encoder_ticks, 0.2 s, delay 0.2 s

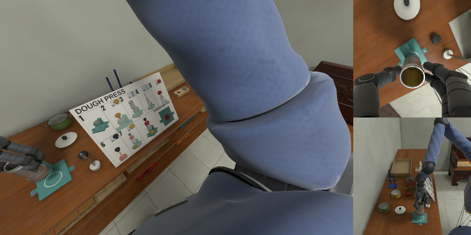R joints 137 -14 -115 103 -42 36 -37, 529 323 951, 0 0 -100, -36 -93 0, 52, tips 0 -38 176, 15 37 178, -15 37 178. Torso joints 537. Base. Camera 123 -42 1353, 58 -36 -73, -52 -85 0
3606,1888,738,3219,1567,2456,1631,52,0,-38,176,15,37,178,-15,37,178,537,0,0,2048

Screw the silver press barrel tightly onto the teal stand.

3633,1877,713,3222,1616,2470,1188,44,0,-34,176,15,32,178,-15,32,177,537,0,0,2048
